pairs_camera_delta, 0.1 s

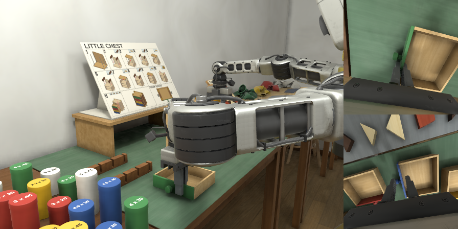R 223 -11 1357, 0 97 23, 78 14 -61, 26. L 24 193 741, 0 97 23, 59 -19 79, 5. Base. Camera 383, 0 -97 -23

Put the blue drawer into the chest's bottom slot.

R: position x=+0 y=+0 z=+0 | L: position x=+5 y=-25 z=-1 rotation rx=+0.0 ry=-1.9 rz=-0.5 grip=-5
